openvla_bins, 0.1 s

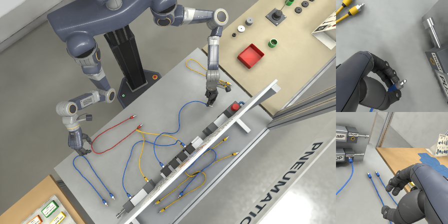R -407 179 1060, 24 45 86, -10 90 -43, 27, tips 15 26 124, 24 68 126, 6 68 125, -10 41 66, -22 39 60. L 259 -50 1297, -28 83 49, -54 28 -79, 9, tips 15 -34 124, 23 -59 125, 6 -58 124, -10 -43 56, -22 -42 51. Base. Camera 2173, 0 -24 -97

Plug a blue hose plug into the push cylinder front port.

128 128 128 128 128 128 71 128 128 128 128 128 128 128 128 128 128 128 128 128 128 128 134 134 130 128 128 127 0 128 128 128 128 128 128 128 128 128 128 128 128 128 128 128 128 128 128
